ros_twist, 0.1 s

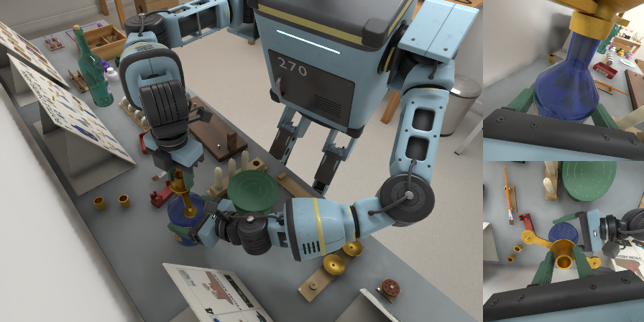R 560 -54 231, -1 1 -100, -11 99 1, 37. L 561 -60 91, 13 -93 -34, -99 -14 1, 89. Base. Camera 831 309 776, -54 -40 -74, -61 79 2

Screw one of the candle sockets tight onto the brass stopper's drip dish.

right_twist: {linear: {x: 0.000, y: 0.000, z: 0.000}, angular: {x: 0.04, y: -0.03, z: 2.07}}
right_gripper: {position: 0.037}
left_twist: {linear: {x: 0.000, y: 0.000, z: 0.000}, angular: {x: 0.00, y: 0.00, z: 0.00}}
left_gripper: {position: 0.079}
cmd_vel: {linear: {x: 0.000, y: 0.000}, angular: {z: 0.00}}
